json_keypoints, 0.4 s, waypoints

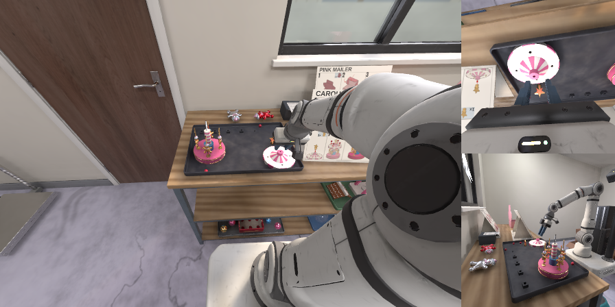R 458 -77 96, 43 -1 -90, 3 100 1, 30. Base. Camera 5 147 518, 71 -3 -71, -4 -100 0
{"arm": {"points": [406.5, -75.6, 204.1, 456.8, -101.6, 95.4, 458.5, -51.8, 95.7]}, "base": [0.0, 0.0, 0.000]}

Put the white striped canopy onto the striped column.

{"arm": {"points": [402.3, -86.2, 201.2, 452.8, -110.8, 92.3, 452.2, -60.9, 92.2]}, "base": [0.1, 0.0, 0.000]}
